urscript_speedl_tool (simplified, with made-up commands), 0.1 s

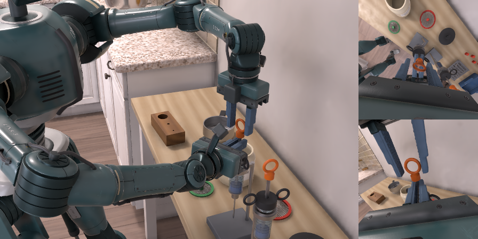R 141 568 860, 61 14 78, 79 0 -62, 7. L 139 521 862, 0 100 0, 69 -1 -73, 42. Base. Camera 847, 0 51 86, 100 0 0

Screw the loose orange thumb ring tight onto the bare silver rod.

right: speedl(in_tool([0.000, 0.000, 0.000, 0.00, 0.00, 0.00]), a=5)
right: rq_move(255)
left: speedl(in_tool([-0.004, 0.001, 0.001, -0.01, -0.01, -2.03]), a=5)
left: rq_move(159)
set_base([0.000, 0.000, 0.00])
